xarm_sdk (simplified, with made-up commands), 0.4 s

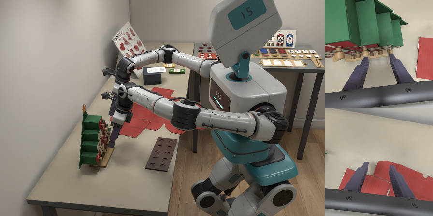R 565 -328 869, 33 -13 -94, -35 -94 0, 56. L 584 -79 863, 31 -12 -94, -35 -94 0, 56. Base. Camera 587 1027 1649, -17 -85 -50, -98 21 -3
right.set_servo_cartesian([564.7, -328.0, 868.6, 179.7, -20.5, -20.1])
right.set_gripper_position(371)
left.set_servo_cartesian([583.5, -78.9, 862.6, 179.8, -19.6, -20.7])
left.set_gripper_position(371)
base.move(0.0, 0.0, 0.0)

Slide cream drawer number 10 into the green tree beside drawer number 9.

right.set_servo_cartesian([564.6, -328.0, 868.5, 179.7, -20.5, -20.1])
left.set_servo_cartesian([560.8, -59.8, 900.7, 179.9, -21.0, -20.2])
left.set_gripper_position(637)
base.move(-0.1, 0.0, 0.0)
